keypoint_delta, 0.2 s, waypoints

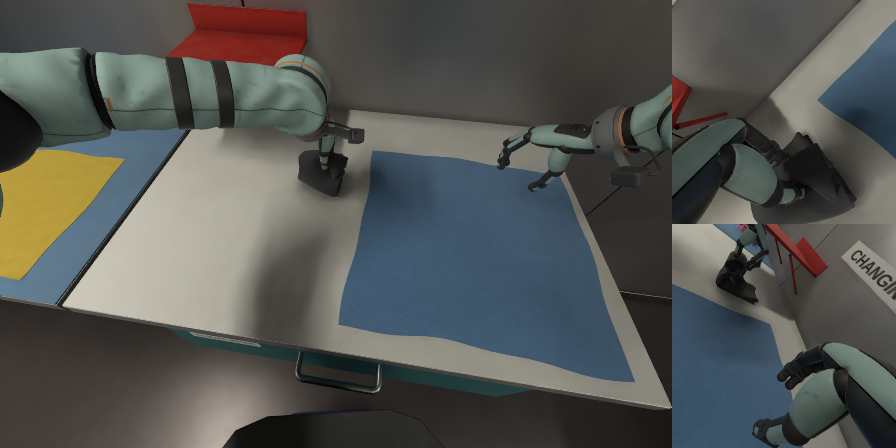R 310 332 346, -6 100 7, -59 -9 80, 46, tips 13 10 104, 18 68 105, 4 69 105. L -14 371 421, 4 100 -3, -14 -3 -99, 10, tips 12 -25 105, 18 -45 106, 4 -50 105. Base. Head -3 42. Camera 1286, 1 81 59, 100 -1 0

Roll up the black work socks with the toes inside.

R500500500502501497497500504t500500500i500500500m500500500 L500514556502492471494498450t503475491i498516493m500508497 B500500500 E500500
